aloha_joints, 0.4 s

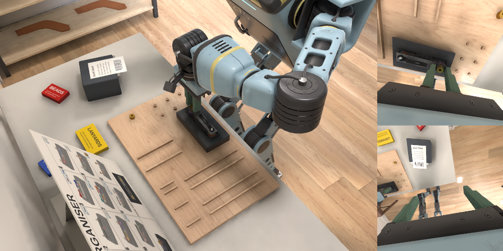R joints 161 48 -94 103 122 -108 59, 438 -249 339, 0 0 -100, 0 -100 0, 110. L joints 129 37 -98 122 93 -84 87, 417 128 74, 0 1 -100, 3 -100 -1, 23. Torso joints 332. Base. Camera 800 732 860, -33 -54 -78, -84 55 -3
[2.254, 0.643, -1.716, 2.132, 1.616, -1.464, 1.512, 0.21, 2.812, 0.844, -1.642, 1.793, 2.125, -1.888, 1.023, 1.00, 0.332, 0.000, 0.000, 0.000]

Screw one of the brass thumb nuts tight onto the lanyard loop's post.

[2.267, 0.639, -1.722, 2.129, 1.622, -1.461, 2.402, 0.00, 2.817, 0.843, -1.639, 1.788, 2.127, -1.893, 1.022, 1.00, 0.330, 0.000, 0.000, 0.000]
